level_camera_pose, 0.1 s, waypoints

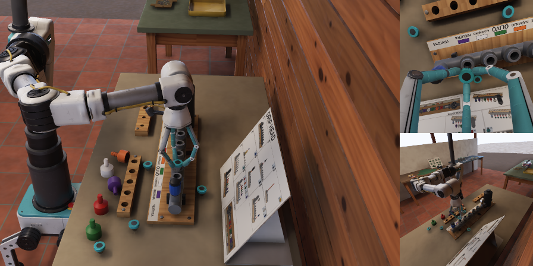R -50 869 1109, 0 100 -1, 69 0 73, 27, tips 0 -19 199, 17 10 199, -18 11 199. Base. Camera 1024, 1 56 83, 100 -2 0
R487717527500600499569500573027t500500500i500500500m500500500 B500500500

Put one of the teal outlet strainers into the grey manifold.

R487721528500600500568500573013t500509497i488493496m513492496
